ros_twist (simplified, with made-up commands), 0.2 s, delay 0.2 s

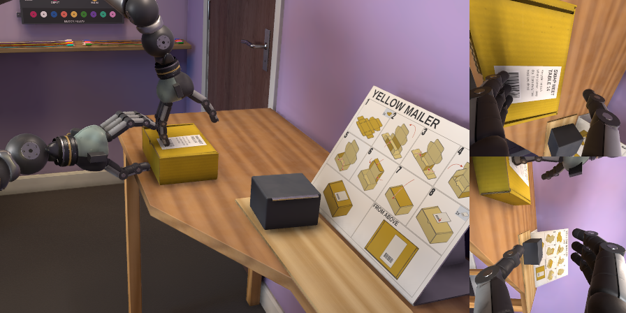R 491 -231 971, 97 22 -8, 8 3 100, 80, tips 0 -50 145, 23 48 147, 0 48 147, -23 47 147. L 640 -22 928, 33 0 -94, 94 1 33, 120, tips 0 70 145, 23 -70 146, 0 -68 147, -23 -68 147. Base. Camera 316 -1279 1386, 31 87 -38, 95 -32 5

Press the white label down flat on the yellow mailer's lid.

right_twist: {linear: {x: 0.002, y: -0.001, z: -0.001}, angular: {x: 0.00, y: 0.00, z: 0.00}}
right_gripper: {position: 0.080}
right_thumb: {thumb_x: 0.000, thumb_y: 0.000, thumb_z: 0.000}
right_index: {index_x: 0.000, index_y: 0.000, index_z: 0.000}
right_middle: {middle_x: 0.000, middle_y: 0.000, middle_z: 0.000}
right_ring: {ring_x: 0.000, ring_y: 0.000, ring_z: 0.000}
left_twist: {linear: {x: 0.076, y: 0.001, z: 0.003}, angular: {x: 0.00, y: 0.00, z: 0.00}}
left_gripper: {position: 0.119}
left_thumb: {thumb_x: 0.000, thumb_y: 0.000, thumb_z: 0.000}
left_index: {index_x: 0.000, index_y: 0.005, index_z: -0.001}
left_middle: {middle_x: 0.000, middle_y: 0.000, middle_z: 0.000}
left_ring: {ring_x: 0.000, ring_y: 0.000, ring_z: 0.000}
cmd_vel: {linear: {x: 0.000, y: 0.000}, angular: {z: 0.00}}
